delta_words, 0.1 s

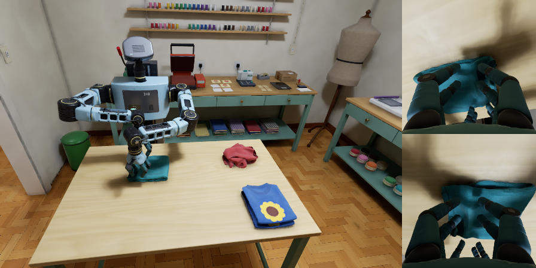R -293 725 932, 1 100 -10, 99 0 13, 30, tips 18 -23 131, 19 23 131, -19 23 131, -19 -23 131. L -278 725 800, -3 99 11, -99 -4 17, 29, tips 19 23 131, 19 -23 131, -19 -23 131, -19 23 131. Base. Camera 788, 2 53 85, 100 -4 0

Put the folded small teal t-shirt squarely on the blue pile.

R right 12 up 3 away 3 tipaway 0 open 1t500500501i500500500m500500500r500500500 L right 11 up 4 near 5 cw 11 tipleft 2 open 1t500500500i500499500m500500500r500500500
